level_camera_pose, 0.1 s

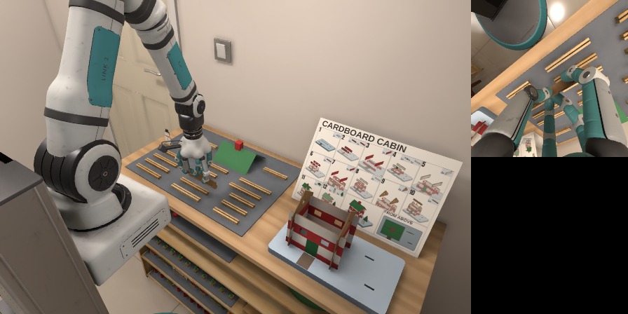R -133 646 800, 0 100 1, 61 -1 79, 2, tips 0 -6 145, 41 -13 147, 6 8 146, -6 8 146, -41 -13 147. Base. Camera 1577, -1 59 81, 100 1 0
R467662450500600501561499579002t500500500i500500500m500500500r500500500l500500500 B500500500

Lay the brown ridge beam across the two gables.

R478656444500600500561500579000t500511493m494493494r507491494
